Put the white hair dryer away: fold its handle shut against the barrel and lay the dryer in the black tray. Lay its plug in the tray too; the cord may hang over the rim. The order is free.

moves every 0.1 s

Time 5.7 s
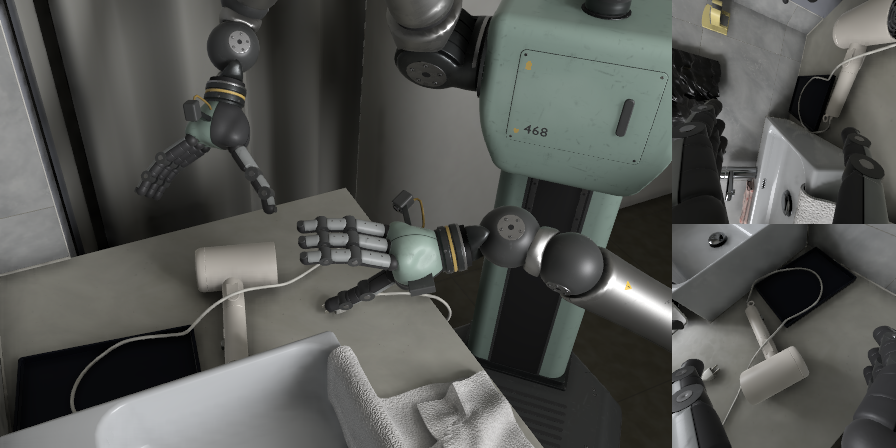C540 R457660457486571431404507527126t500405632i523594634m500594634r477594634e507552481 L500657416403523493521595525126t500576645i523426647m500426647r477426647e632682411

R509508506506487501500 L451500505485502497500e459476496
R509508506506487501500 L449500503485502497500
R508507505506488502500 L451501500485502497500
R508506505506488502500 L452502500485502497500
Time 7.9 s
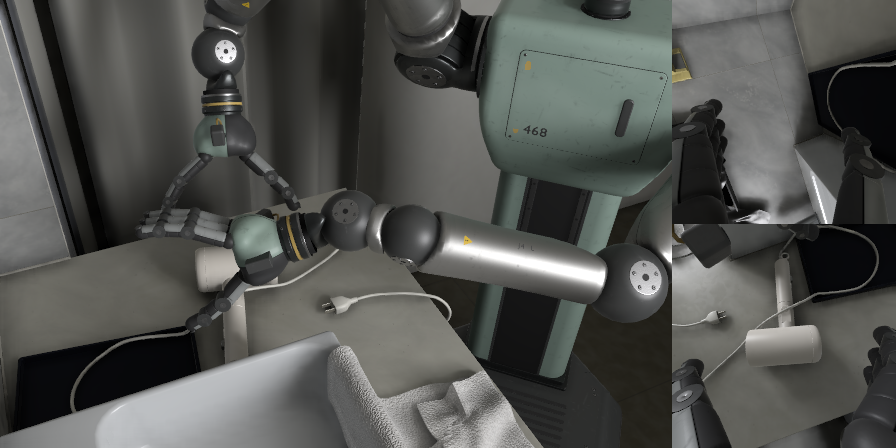C540 R464668462507584446401500487126t500405632i523594634m500594634r477594634e505557474 L452659418405529488531592475126t500576645i523426647m500426647r477426647e596658416

R504529495500499500500t500507505 L507524499500499499500
R503530495t500505504i500496503m500496503r500496503 L506525499
R502528497t500503502i500495503m500495503r500495503 L504522500
R502523498t500508504i500494503m500494503r500494503 L503519500
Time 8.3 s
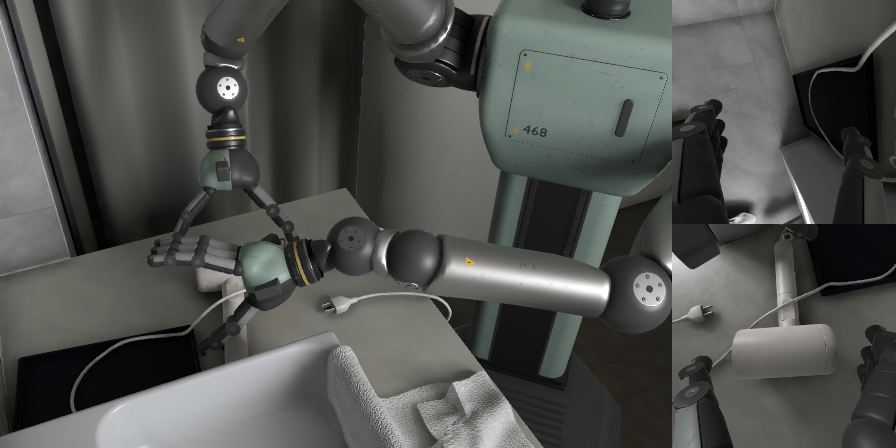C540 R465682459508584446401500486126t500412637i523588638m500588638r477588638e497565470 L455671418406530487532591475126t500576645i523426647m500426647r477426647e599663416

R502518499t500501501i500497502m500497502r500497502 L503515500
R502514499 L502511500
R502507500t500498499 L501506501
hold
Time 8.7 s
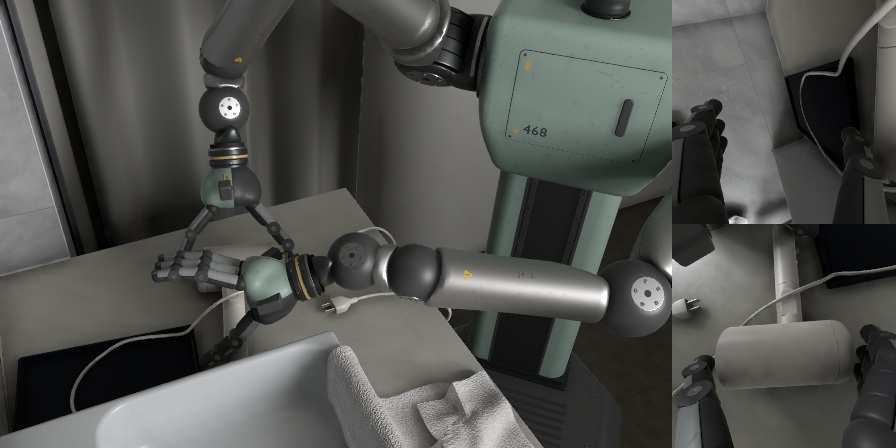C540 R466689459508584446401500486126t500413638i523585640m500585640r477585640e493569469 L455677418405530487532591475126t500576645i523426647m500426647r477426647e600665417

hold
hold
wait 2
Rt500504502i500496502m500496502r500496502
Rt500507505i500493505m500493505r500493505
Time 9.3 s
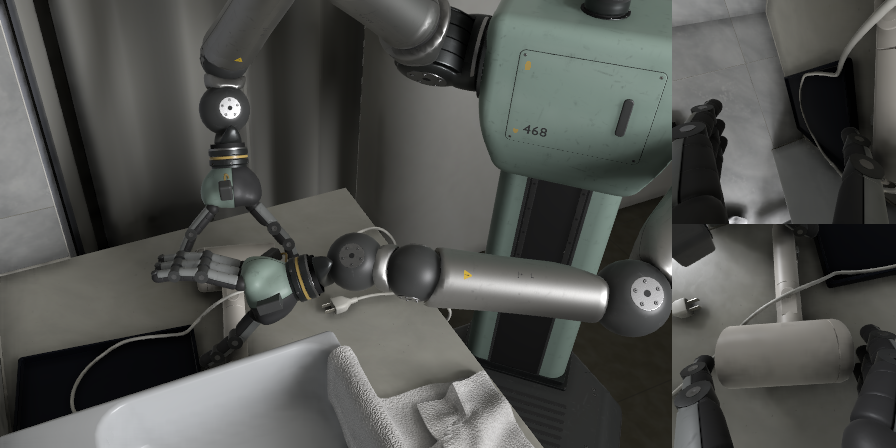C540 R466689459508584446401500486126t500414638i523585640m500585640r477585640e493569469 L455677418406530487532591475126t500576645i523426647m500426647r477426647e600665417

Rt500510506i500490506m500490506r500490506
Rt500511505i500488505m500488505r500488505
Ri500488503m500496501r500488503
Rt500498499m500501500r500489501
